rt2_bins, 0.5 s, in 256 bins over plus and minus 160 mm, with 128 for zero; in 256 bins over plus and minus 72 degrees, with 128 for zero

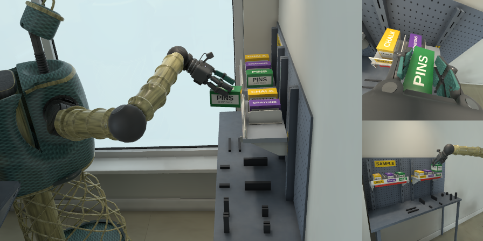R 689 -460 1215, 66 -52 -54, -62 -79 1, 55. Base. Camera -29 -1779 1898, 32 82 -48, 91 -40 -9

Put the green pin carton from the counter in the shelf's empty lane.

0 162 55 139 128 127 135 135 128 128 128
